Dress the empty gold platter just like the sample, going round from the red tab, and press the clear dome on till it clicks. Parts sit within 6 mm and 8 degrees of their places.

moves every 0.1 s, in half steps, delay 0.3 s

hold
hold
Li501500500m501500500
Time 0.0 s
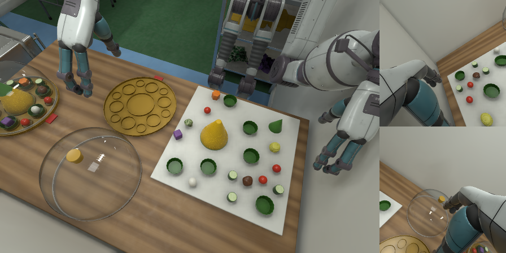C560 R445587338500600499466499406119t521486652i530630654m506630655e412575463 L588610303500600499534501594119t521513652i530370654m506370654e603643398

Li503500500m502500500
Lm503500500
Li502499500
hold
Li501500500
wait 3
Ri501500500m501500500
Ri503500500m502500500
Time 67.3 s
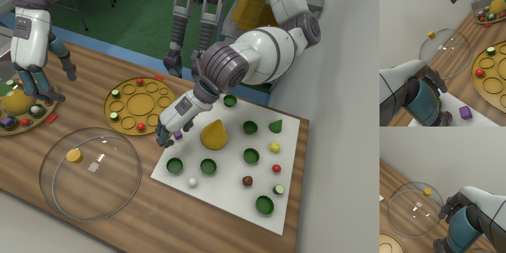C560 R419596332500600499474499403048t521524653i534592655m509592654e367582450 L495631316499600500579501562045t522474654i534409654m509410654e596606405

L608502450500462500500
L608504450499462498500
L607504449499462498500
L610508449499462498500
L607508449499462498500
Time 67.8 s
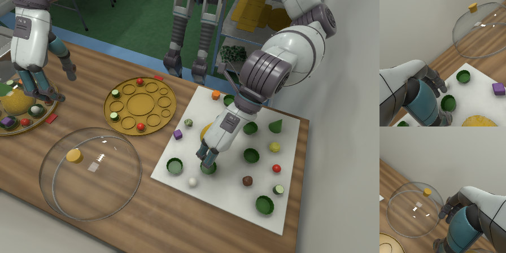C560 R419596332500600499474499403048t521524653i534592655m509592654e367582450 L522631303499600500554501584045t522474654i534409654m509410654e609602410

L608510450499462498500
L607512449499462498500
L606518452499462498500
L598526454499464498500e504492500
L587534459499470498500
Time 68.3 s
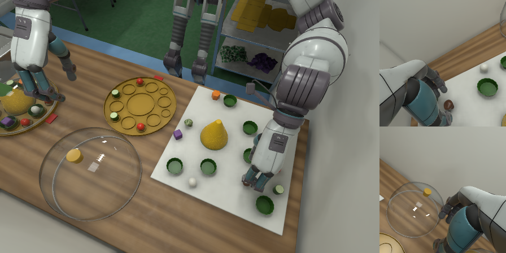C560 R419596332500600499474499403048t521524653i534592655m509592654e367582450 L549633291499600500524500597045t522474654i534409654m509410654e615600412

L559540471499478498500
L533542485499488498500
L510530494
hold
hold
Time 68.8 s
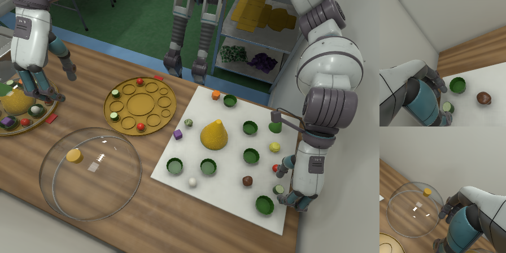C560 R419596332500600499474499403048t521524653i534592655m509592654e367582450 L570640281499600500498500600045t522474654i534409654m509410654e615598412

hold
hold
hold
L500510500t500498500i500501500m500501500
L501520502t500494500i500505500m500505500
L501524502
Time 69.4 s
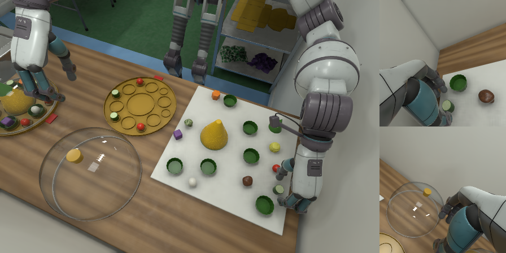C560 R419596332500600499474499403048t521524653i534592655m509592654e367582450 L571643280500600499498501600045t522474654i534409654m509410654e615600413

L500520500t500495500i500505500m500505500
Lt500495500i500505500m500505500
L500506500t500495500i500505500m500505500
Lt500495500i500505500m500505500
L500502500t500495500i500505500m500505500
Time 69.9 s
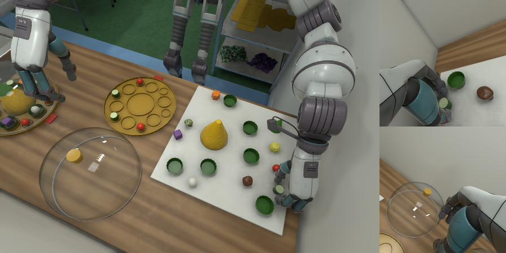C560 R419596332500600499474499403048t521524653i534592655m509592654e367582450 L571647280500600499498501600032t522468654i534415654m509416654e614601413

Lt499495500i500505500m500505500
Lt499500500i500505500m500501500
Lt500497499i499501500m500501500
Lt501492498i499501499m500503499
Lt501489497i499502499m500504498
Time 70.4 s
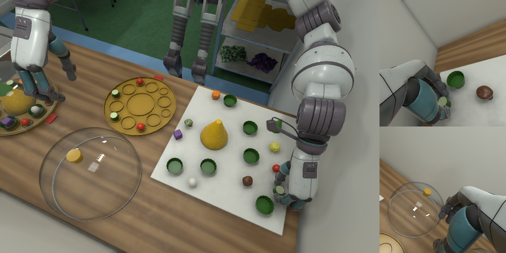C560 R419596332500600499474499403048t521524653i534592655m509592654e367582450 L571647280500600499498501600019t521462654i534422655m509422655e614601414

L500494500t501492498
L500482500t501492498i500504499
L487462506500502500500
L465444516500506500500m500504499
L437440527500512500500
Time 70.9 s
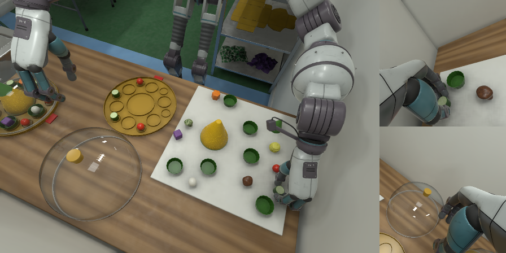C560 R419596332500600499474499403048t521524653i534592655m509592654e367582450 L571647280500600499498501600018t522460653i534422655m509423654e614601414

L411452531500516500500
L392470531502520499500t501491498i499505499m499505498
L384482529503520501500t501490498m499506498e471508480
L384486529501520502500t501489497
L386490532501522502500i499505498
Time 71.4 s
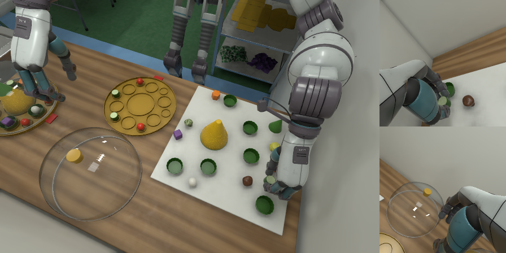C560 R419596333500600499474499403048t521524653i534592655m509592654e367582450 L557635286500600499506501600018t522460653i534422655m509423655e614600413

L386494537500522500500
L390496542500522500500
L393500551501522502500
L399502561501522502500
L407506571501522502500e486514504
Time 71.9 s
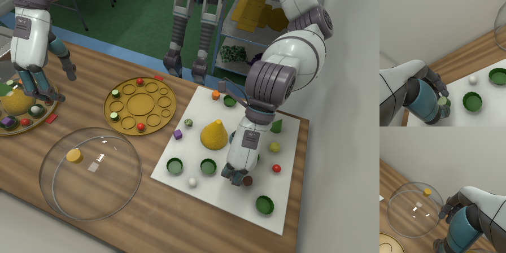C560 R419596332500600499474499403048t521524653i534592655m509592654e367582450 L528632294500600499524501597017t522460653i534423654m509423655e606603408

L415504580500522500500
L423504589500522500500
L430510597503522501500
L437512600503522501500
L441512599503520501500
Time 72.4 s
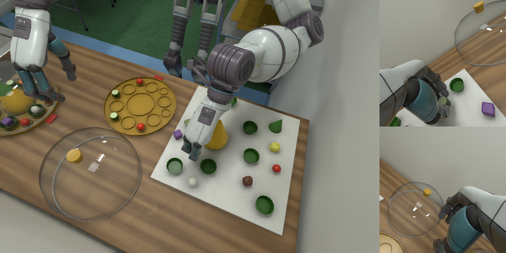C560 R419596332500600499474499403048t521524653i534592655m509592654e367582450 L505632311500600498542501591017t522460653i534423654m509423655e601607408

L442516601501520502500
L442518601501520502500
L444528593502520499500
L447534574502518499500
L459538551503512501500
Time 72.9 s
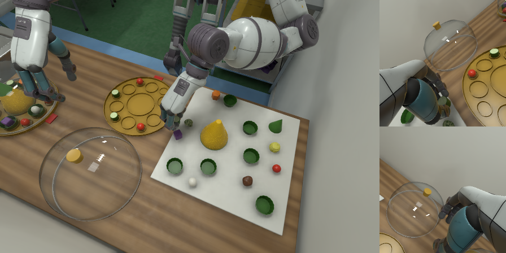C560 R419596332500600499474499403048t521524653i534592655m509592654e367582450 L489636336500600498558501582017t522460653i534423654m509423655e601613413

L474538527501506502500
L491528508
L499518503
hold
hold
